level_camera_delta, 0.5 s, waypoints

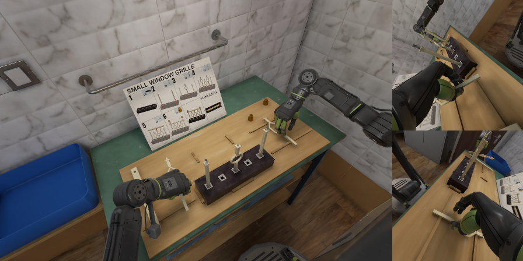R 326 668 566, 7 99 -16, -87 -1 -50, 27, tips 15 26 124, 23 68 126, 6 68 125, -10 40 66, -22 39 60. L -114 636 291, -5 96 28, -91 7 -40, 5, tips 15 -36 124, 24 -55 125, 7 -56 125, -11 -42 56, -22 -42 51. Base. Camera 731, -7 74 66, 100 10 0

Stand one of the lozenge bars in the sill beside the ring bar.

R500500500500500500499t500500500i500500499m500500500r500500500l500500500 L529471486562512518495t502479492i497510496m499511494r500500500l500500500 B500500500
